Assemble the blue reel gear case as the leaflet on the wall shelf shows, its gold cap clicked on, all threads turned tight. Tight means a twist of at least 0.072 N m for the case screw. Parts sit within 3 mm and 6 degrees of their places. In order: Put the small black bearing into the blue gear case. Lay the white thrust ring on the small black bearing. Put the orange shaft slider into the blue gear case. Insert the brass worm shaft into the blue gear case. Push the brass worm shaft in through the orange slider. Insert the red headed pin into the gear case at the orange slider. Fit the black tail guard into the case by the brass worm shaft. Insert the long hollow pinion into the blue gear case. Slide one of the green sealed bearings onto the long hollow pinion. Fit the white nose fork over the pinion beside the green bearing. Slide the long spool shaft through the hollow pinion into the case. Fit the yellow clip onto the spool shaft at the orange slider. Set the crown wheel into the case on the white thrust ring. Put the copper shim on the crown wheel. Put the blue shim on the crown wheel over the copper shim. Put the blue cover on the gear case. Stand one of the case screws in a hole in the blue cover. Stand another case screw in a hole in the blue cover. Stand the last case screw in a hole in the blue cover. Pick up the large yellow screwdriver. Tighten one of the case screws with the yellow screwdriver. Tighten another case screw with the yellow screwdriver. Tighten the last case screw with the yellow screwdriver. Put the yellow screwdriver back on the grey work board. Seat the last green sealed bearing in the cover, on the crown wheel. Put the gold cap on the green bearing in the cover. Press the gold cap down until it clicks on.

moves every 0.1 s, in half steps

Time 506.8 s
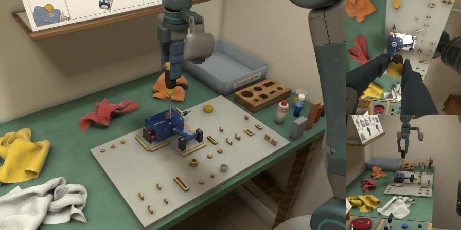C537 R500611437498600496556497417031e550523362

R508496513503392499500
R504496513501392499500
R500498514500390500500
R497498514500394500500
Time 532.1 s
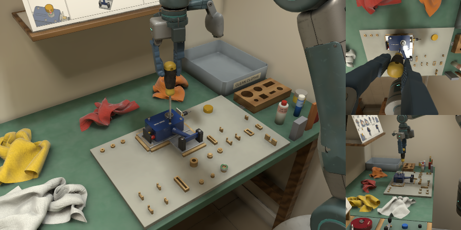C537 R500612443503600497595498532031e548525366

R501500498
R501504496500502500500
R501508496500506500500
hold
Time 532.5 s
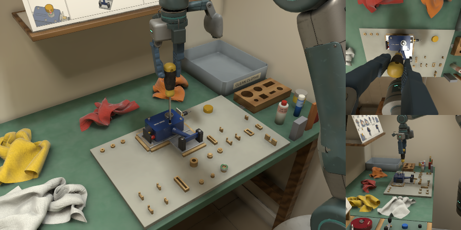C537 R500613443503600497595498531031e548525366

hold
hold
R504504495500520500500
R505506491500542500500
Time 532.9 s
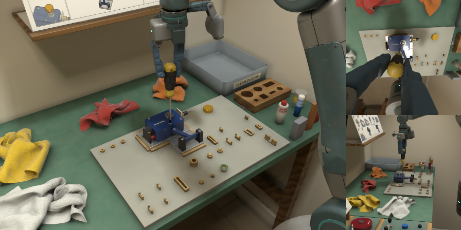C537 R500613442502600497596499526031e548525366

R505504489500562500500
R502504486498574500500
R501504486498580500500
R501504486500580500500
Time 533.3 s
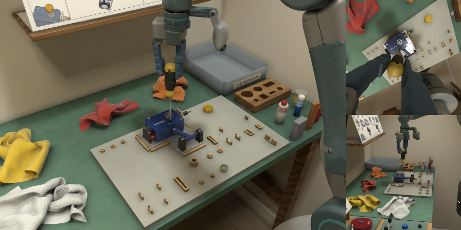C537 R501613440501600496597498477031e549524365

R498504484500580500500
R497504486500582500500
R495504487498582501500
R493504488498582501500
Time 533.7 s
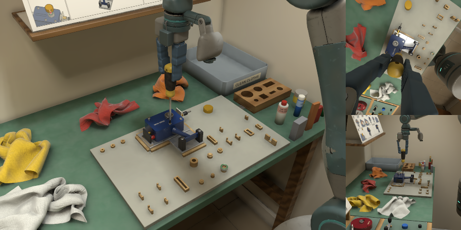C537 R500613438499600497568498427031e550523363

R491504489499582501500
R491504489499582502500
R491504491499580502500
R490504493500580500500
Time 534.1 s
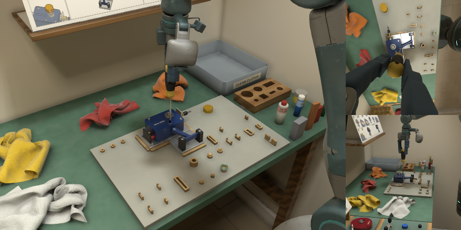C537 R498613436497600498510498400031e550522361

R488504496498582500500
R488504498500582502500
R490504497500582502500
R489504499501580502500
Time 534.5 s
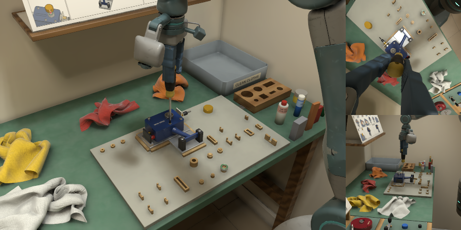C537 R495613436497600500453499412031e550522361

R490502502498580501500
R490502504498582501500
R493504504501582502500
R493504505502578501500
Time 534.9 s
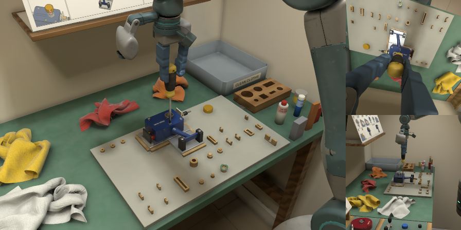C537 R493613437498600502412499452031e548523361

R495504504499568502500
R497502503499554502500
R498504499500532500500
hold
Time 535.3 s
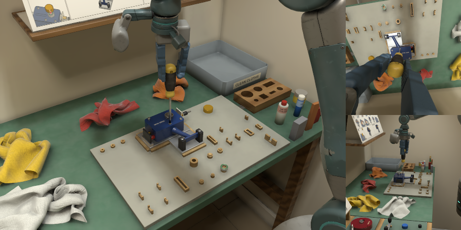C537 R493613438499600503402499482031e547523362

hold
R500502498500500502500
hold
hold
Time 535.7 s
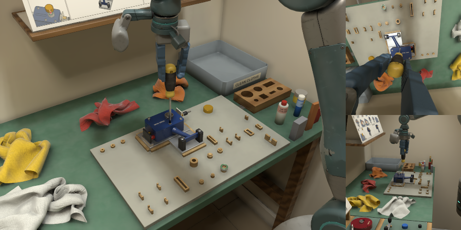C537 R493613438499600503402499483031e547523362

R501496496500494502500
R503488496500484502500
R505486493500466502500
R506492491500444500500
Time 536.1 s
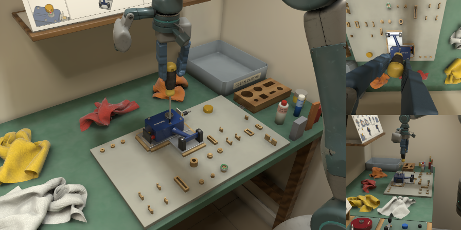C537 R493612438497600502406498465031e548523361

R509496490500418500500
R513498490500402500500
R517496492500394500500
R517496494500392500500
